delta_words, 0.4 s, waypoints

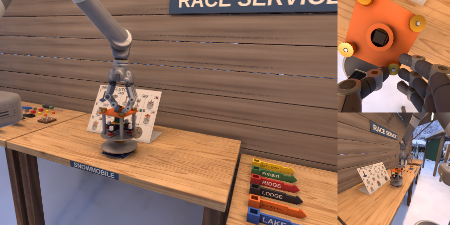R -196 251 950, 0 100 -1, 100 0 -4, 15, tips 0 -20 176, 30 18 178, 0 18 178, -30 18 178. Base. Camera 496, 1 27 96, 100 -5 0

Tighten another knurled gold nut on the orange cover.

R away 1 ccw 53 close 1t500500500i500499499m500499500r500500501 B500500500
